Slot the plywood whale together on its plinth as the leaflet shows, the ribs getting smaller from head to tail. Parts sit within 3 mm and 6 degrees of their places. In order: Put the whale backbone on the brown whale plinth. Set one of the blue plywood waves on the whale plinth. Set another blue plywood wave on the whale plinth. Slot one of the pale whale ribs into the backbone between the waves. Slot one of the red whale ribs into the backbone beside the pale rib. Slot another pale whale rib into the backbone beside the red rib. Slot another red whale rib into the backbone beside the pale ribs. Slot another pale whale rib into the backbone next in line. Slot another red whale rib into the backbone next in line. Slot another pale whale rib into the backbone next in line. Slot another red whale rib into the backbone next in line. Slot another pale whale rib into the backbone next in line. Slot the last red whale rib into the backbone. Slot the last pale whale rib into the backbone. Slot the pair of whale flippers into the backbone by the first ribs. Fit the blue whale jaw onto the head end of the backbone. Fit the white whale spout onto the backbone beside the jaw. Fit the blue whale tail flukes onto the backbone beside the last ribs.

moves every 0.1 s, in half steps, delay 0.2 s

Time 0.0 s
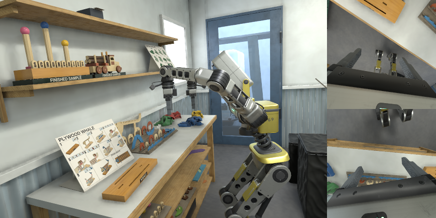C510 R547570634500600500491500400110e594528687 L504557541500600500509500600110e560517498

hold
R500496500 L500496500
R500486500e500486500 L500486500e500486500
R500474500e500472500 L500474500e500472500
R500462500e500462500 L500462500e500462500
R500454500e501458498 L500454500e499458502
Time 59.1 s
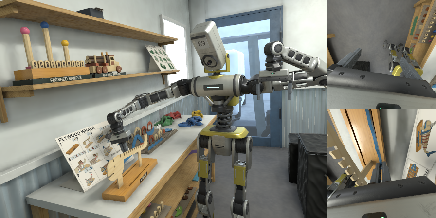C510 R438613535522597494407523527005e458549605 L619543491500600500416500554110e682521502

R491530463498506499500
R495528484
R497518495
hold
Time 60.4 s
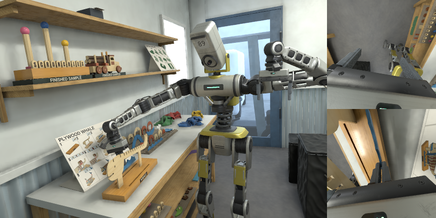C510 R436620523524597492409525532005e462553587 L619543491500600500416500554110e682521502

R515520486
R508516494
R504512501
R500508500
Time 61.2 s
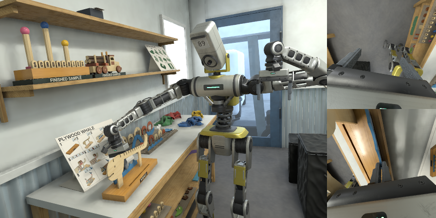C510 R438625521525597493409526533005e465555582 L619543491500600500416500554110e682521502

R498508499
R497508501
R497508503
R495508503499502504500
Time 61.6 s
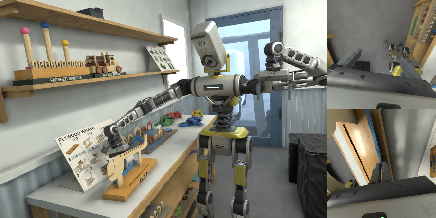C510 R438625521525597492409526532005e465555583 L619543491500600500416500554110e682521502

R494510504501500504500
R495506503
R497506501501500504500
R502506501503500505500
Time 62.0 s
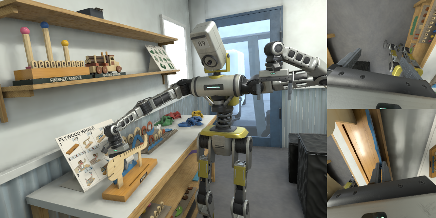C510 R438625521524597491409525532005e464556583 L619543491500600500416500554110e682521502

hold
R502506501
hold
hold
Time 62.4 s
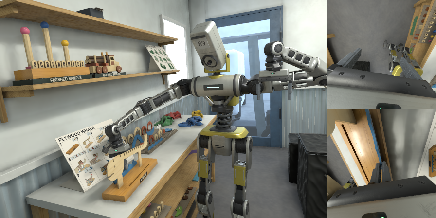C510 R438625521521597492408523532005e464555584 L619543491500600500416500554110e682521502

hold
R500500500
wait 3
R500500500500500500510
R500500500500500500509
hold
hold
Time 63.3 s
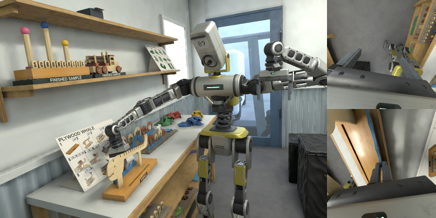C510 R438625521521597492408523532015e464555585 L619543491500600500416500554110e682521502

R500502500
R503504499499500496500
R506504500498500493500
R506500500498500493500
R504498499498500493500
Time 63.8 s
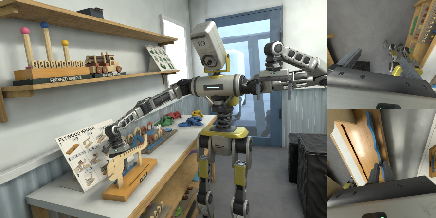C510 R438626521522597492408524532014e464556584 L619543491500600500416500554110e682521502

R505500497
R505500497499500496500
R505500497497500495500
R501494498
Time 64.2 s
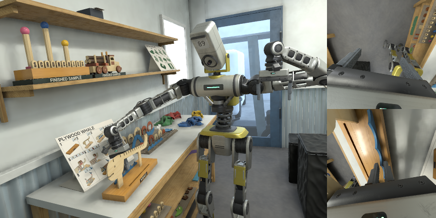C510 R440626521527596491409528532014e465556583 L619543491500600500416500554110e682521502

R495484503
R490472505501500498500
R485464506
R490462511500500500512
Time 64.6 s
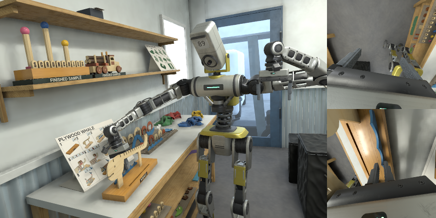C510 R440624520529595490410531531014e464556583 L619543491500600500416500554110e682521502

R500466525501500503500
R512474546501498504500
R524480569502498507500
R529484583502498507500
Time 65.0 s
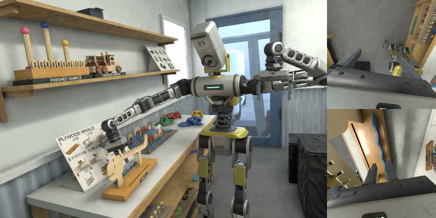C510 R438616523529595490410530531026e462552588 L619543491500600500416500554110e682521502

R531486590504496508500
R531486590504496508500
R531488590504498508500
R531490592504498508500
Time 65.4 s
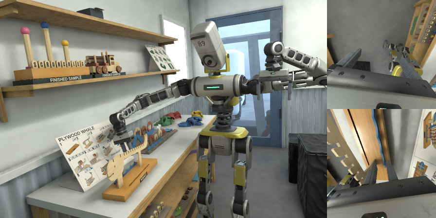C510 R444613540523597492408524530026e458549610 L619543491500600500416500554110e682521502

R531494592502496507500
R528496587502496507500
R525500578503498505500
R521502564503498505500
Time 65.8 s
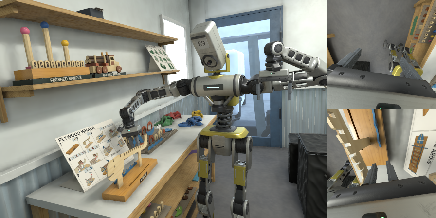C510 R450610560517598495406518528026e460541631 L619543491500600500416500554110e682521502

R517502545
R510500528501498503500
R504500512
hold
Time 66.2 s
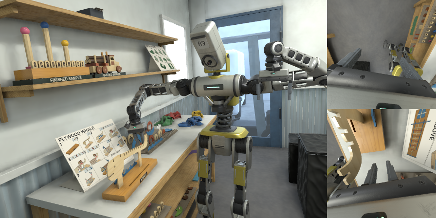C510 R455610574513599496405513527026e465534643 L619543491500600500416500554110e682521502

hold
hold
hold
B500500492
B500500475
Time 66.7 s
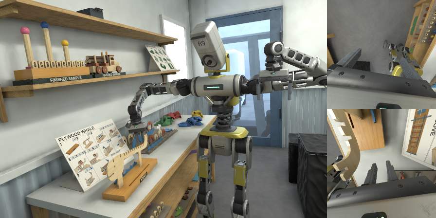C510 R455610576512599497404513527026e465533644 L619543491500600500416500554110e682521502

R499500502 L498500499 B500500458
R499500504 B500500449
B500500450
L500500500 B500500460
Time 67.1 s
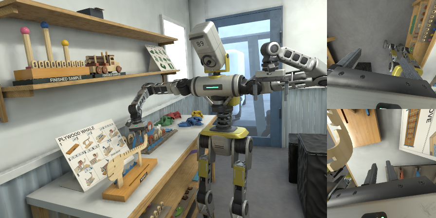C510 R455610584512599496406512533026e469533652 L612543489500600500420500560110e676521496

B500500477
hold
R501500498 L502500501
hold
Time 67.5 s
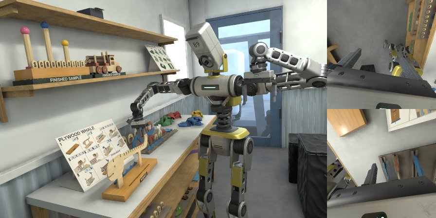C510 R455610600511599494411513544026e478532665 L600543486500600500428500569110e665521485

hold
L500500500
hold
hold
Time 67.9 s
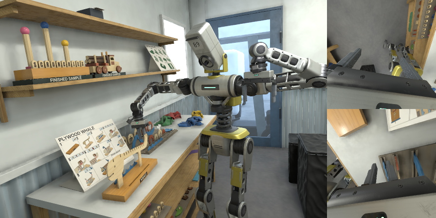C510 R455610600511599494411513544026e478533665 L600543486500600500428500569110e665521485

R508502513
R515504530501498503500
R527506551503498505500
R537510567504498508500
R545514580504498508500
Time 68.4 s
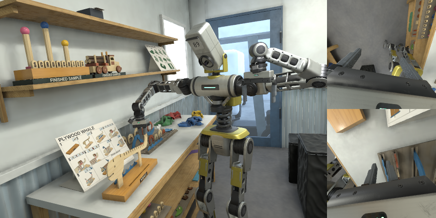C510 R458611604510599495410511543026e479531667 L600543486500600500428500569110e665521485

R549516588504496508500
R546514585504496508500
R541514573504496508500
R531512554503498505500
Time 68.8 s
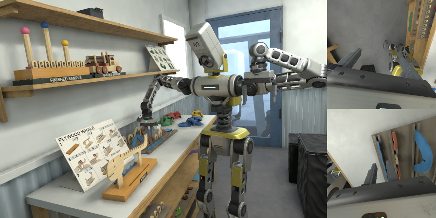C510 R467614622504600498409504541026e489518675 L600543486500600500428500569110e665521485

R522508537503500503500e522484509
R511504518
hold
R499500502
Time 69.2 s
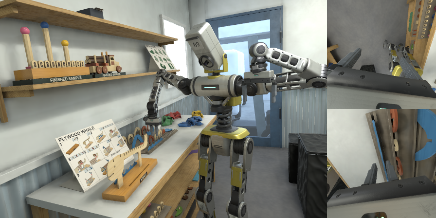C510 R473616632500600500409500541026e496510678 L600543486500600500428500569110e665521485

hold
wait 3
R499506502
R498512506499498502500
R498524506
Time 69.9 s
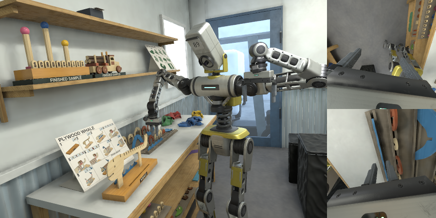C510 R473616632500600500409500541026e497510678 L600543486500600500428500569110e665521485

R499534502
R500544500
R500548500
R500542500
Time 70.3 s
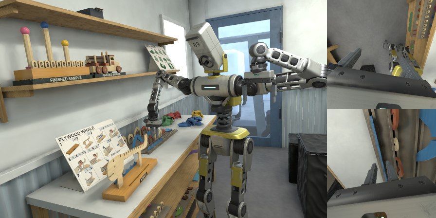C510 R473621633499600500408500540026e495513677 L600543486500600500428500569110e665521485

R500528500
R500514500
hold
hold
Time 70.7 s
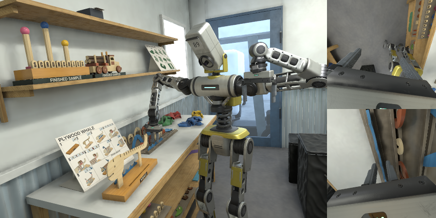C510 R473630633500600500408500540026e490518675 L600543486500600500428500569110e665521485

R500500500500500500474
hold
hold
hold
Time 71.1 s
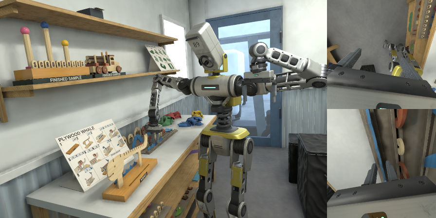C510 R473630633499600500408499540014e489518675 L600543486500600500428500569110e665521485

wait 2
R500484500
R499466496
R496450480
R494440460501500503500
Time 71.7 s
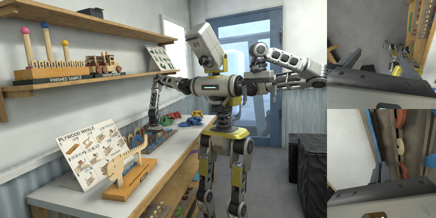C510 R473629633500600500408500540005e490518675 L600543486500600500428500569110e665521485

R490434440
R487432424503498503500
R486434415503498505500
R486434413503498505500
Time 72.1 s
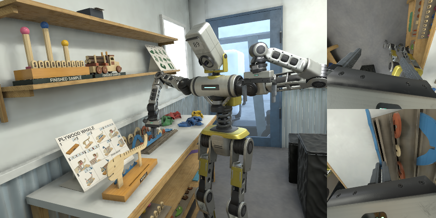C510 R472616625498600501408498540005e493515676 L600543486500600500428500569110e665521485

R486434415501498504500
R486434415501498504500
R488436414503498505500
R488438414503498505500
